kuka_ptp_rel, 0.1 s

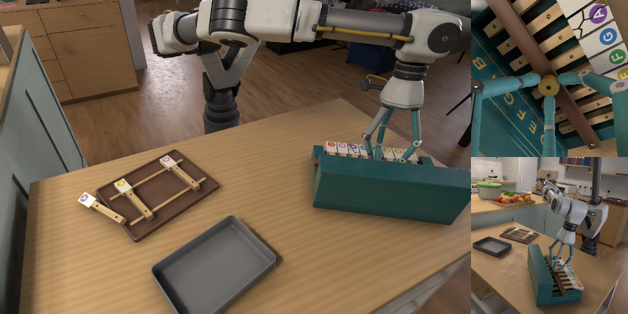R joints 130 -7 -110 52 -70 87 151, 689 157 73, 16 -10 -98, 10 99 -9, 26, tips 0 -20 199, 17 10 199, -16 9 200. Torso joints 139. Base. Camera 1036 -367 536, -70 29 -65, 39 92 0

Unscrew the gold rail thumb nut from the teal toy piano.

PTP_REL {A1 0.08, A2 0.09, A3 0.02, A4 0.28, A5 -0.05, A6 -0.09, A7 0.44}
GRIP(9.7)
SET_index({index_x -2.3, index_y -1.0, index_z -1.0})
SET_middle({middle_x 2.1, middle_y -1.3, middle_z -0.9})
